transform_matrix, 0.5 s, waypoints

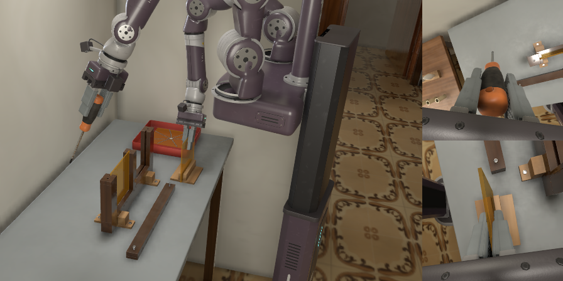R 318 -96 122, -8 41 -91, 99 14 -2, 8. L 367 393 423, 31 21 -93, -30 -91 -30, 33. Base. Camera -326 1354 928, 32 -84 -44, -92 -39 8
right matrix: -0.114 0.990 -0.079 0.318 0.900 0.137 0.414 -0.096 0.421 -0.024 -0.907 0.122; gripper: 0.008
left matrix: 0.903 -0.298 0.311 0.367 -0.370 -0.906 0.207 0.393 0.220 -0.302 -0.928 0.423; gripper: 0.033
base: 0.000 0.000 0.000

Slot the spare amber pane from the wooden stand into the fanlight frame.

right matrix: -0.112 0.990 -0.082 0.320 0.898 0.136 0.419 -0.094 0.426 -0.026 -0.904 0.150; gripper: 0.000
left matrix: 0.904 -0.298 0.307 0.367 -0.370 -0.904 0.213 0.393 0.214 -0.306 -0.928 0.423; gripper: 0.000
